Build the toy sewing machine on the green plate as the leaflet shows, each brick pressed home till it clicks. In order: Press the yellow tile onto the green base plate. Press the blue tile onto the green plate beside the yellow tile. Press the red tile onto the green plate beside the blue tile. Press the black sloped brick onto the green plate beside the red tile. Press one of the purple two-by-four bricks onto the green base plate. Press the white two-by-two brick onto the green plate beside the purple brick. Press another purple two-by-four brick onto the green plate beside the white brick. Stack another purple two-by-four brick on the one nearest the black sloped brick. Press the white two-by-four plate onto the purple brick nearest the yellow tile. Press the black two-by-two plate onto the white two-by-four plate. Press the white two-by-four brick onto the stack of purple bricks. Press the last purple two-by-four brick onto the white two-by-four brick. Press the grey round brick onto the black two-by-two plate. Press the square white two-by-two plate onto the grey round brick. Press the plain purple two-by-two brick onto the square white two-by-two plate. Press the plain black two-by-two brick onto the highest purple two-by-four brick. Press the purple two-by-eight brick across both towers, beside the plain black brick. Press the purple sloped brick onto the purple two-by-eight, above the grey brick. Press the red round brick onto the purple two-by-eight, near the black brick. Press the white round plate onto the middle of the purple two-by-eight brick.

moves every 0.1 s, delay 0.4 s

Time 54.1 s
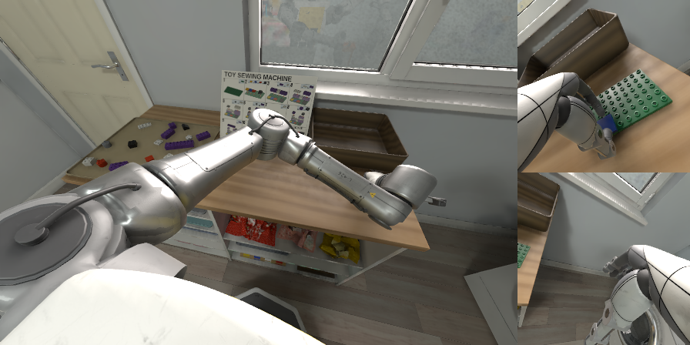C549 R652571276500600500563500578104t509490633i525612635m507613635r489613631e631502171 L598627333503600499475500403009t517468622i518431624m507453579r489456571e507566341 E524548

L499507499t500496499i500504498m500500499r500500498
L499509499t501493498i501506498m500500496r500500497
L499511499i501505499r500500497
L498513500t500496500m500500497r500500497
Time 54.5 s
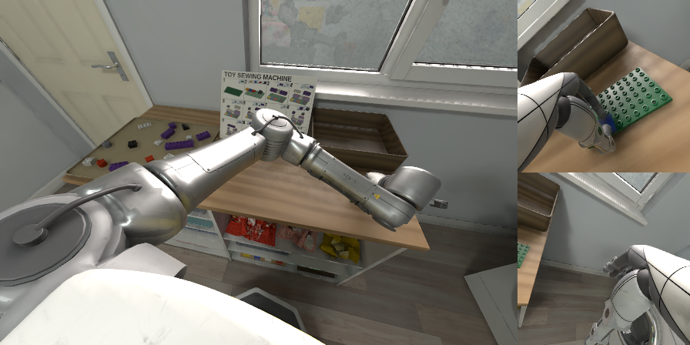C549 R652571276500600500563500578104t509490633i525612635m507613635r489613631e631502171 L599628333500600501475501403003t517463622i519435624m507453580r489456571e508565339 E524548

L498514500m500500497r500500497
Lt499500502i499498502m500500497r500500497
Lt499501502i499498503m500500497r500499497
Lt499501502m500500497r500499497
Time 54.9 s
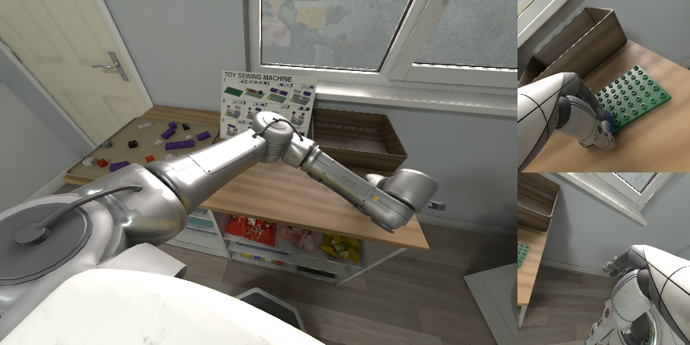C549 R652571276500600500563500578104t509490633i525612635m507613635r489613631e632502172 L599630333500600501475501403000t519458619i520442620m507453576r489456569e509567339 E524548

Lt499500502m500500497r500499497
L497509500t499499502i499499502m500500497r500499497
L497502500t499498502m500499497
L497498500t499499502r500499498
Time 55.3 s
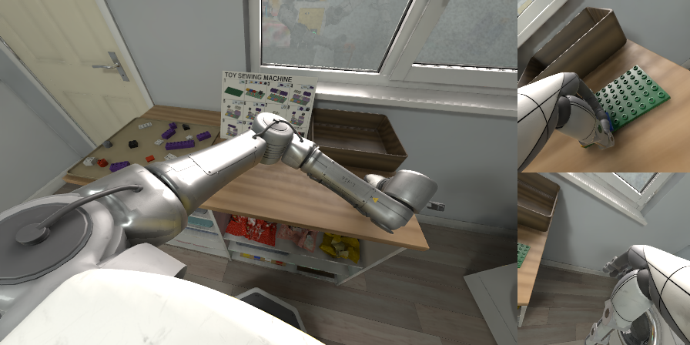C548 R653571277500600500563500578104t509490633i525612635m507613635r489613631e632503172 L600630333501600501474501403000t519457618i520444619m507453573r489456565e509567340 E524548

L498497500t499500502m500499499r500499499
L497494500t499502501i500497501m500500501r500499500e500494501
L497490500t498509502i499490503m500500502r500501504
L497488501t497517502i498483503m500501506r500500507
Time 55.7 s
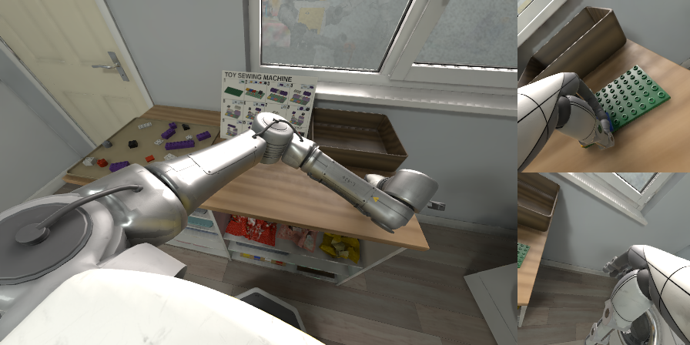C549 R652572276500600500563500578104t509490633i525612635m507613635r489613631e632502172 L599630333500600501474501403000t519456619i520444619m507453569r489455561e509567339 E524548

L497488501499500500500t497518501i497482502m500503509r500502509
L498490501498500501500m499501509r500502507
Lm499500506
L499498500500500500500
